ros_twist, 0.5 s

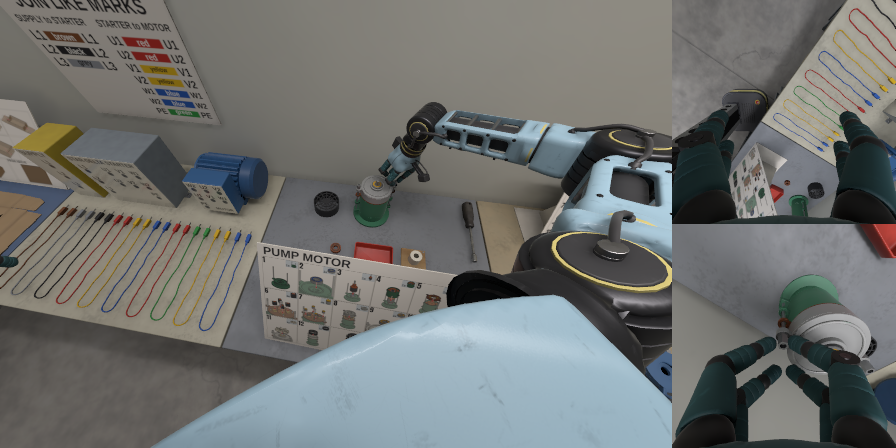R 497 -409 160, 24 1 -97, -6 100 0, 10, tips 17 -15 130, 19 11 129, -19 9 130, -19 -10 130. L 399 383 354, 0 0 -100, 100 0 0, 112, tips 19 66 131, 19 -66 131, -19 -66 131, -19 66 131. Base. Head -26 57. Camera 116 -30 683, 49 -23 -84, -43 -90 0

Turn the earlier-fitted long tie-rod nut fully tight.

right_twist: {linear: {x: -0.010, y: 0.021, z: 0.013}, angular: {x: 0.00, y: 0.01, z: 1.45}}
right_gripper: {position: 0.015}
right_thumb: {thumb_x: 0.000, thumb_y: 0.000, thumb_z: 0.000}
right_index: {index_x: 0.000, index_y: 0.004, index_z: 0.001}
right_middle: {middle_x: 0.000, middle_y: 0.000, middle_z: 0.000}
right_ring: {ring_x: 0.000, ring_y: -0.002, ring_z: -0.001}
left_twist: {linear: {x: 0.000, y: 0.000, z: 0.000}, angular: {x: 0.00, y: 0.00, z: 0.00}}
left_gripper: {position: 0.112}
left_thumb: {thumb_x: 0.000, thumb_y: 0.000, thumb_z: 0.000}
left_index: {index_x: 0.000, index_y: 0.000, index_z: 0.000}
left_middle: {middle_x: 0.000, middle_y: 0.000, middle_z: 0.000}
left_ring: {ring_x: 0.000, ring_y: 0.000, ring_z: 0.000}
cmd_vel: {linear: {x: 0.000, y: 0.000}, angular: {z: 0.000}}
head: {pan: 0.00, tilt: 0.00}
